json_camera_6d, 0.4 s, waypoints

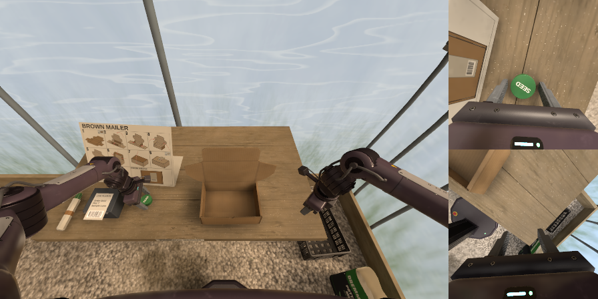R 313 205 678, 0 58 82, 70 -58 41, 60. L -362 233 846, 20 61 76, 14 75 -64, 65. Base. Head 0 49. Camera 1624, 0 -65 -76
{"right": {"position": [0.313, 0.205, 0.678], "rotation": [-0.711, -0.576, 0.404, 0.703, -0.579, 0.412], "gripper": 0.060}, "left": {"position": [-0.362, 0.233, 0.846], "rotation": [0.968, -0.241, -0.065, 0.144, 0.751, -0.644], "gripper": 0.065}, "base": [0.000, 0.000, 0.000], "head": [0.000, 0.861]}

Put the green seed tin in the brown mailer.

{"right": {"position": [0.313, 0.205, 0.679], "rotation": [-0.711, -0.575, 0.405, 0.703, -0.579, 0.413], "gripper": 0.060}, "left": {"position": [-0.361, 0.232, 0.846], "rotation": [0.968, -0.241, -0.066, 0.144, 0.755, -0.640], "gripper": 0.059}, "base": [0.000, 0.000, 0.000], "head": [0.000, 0.861]}
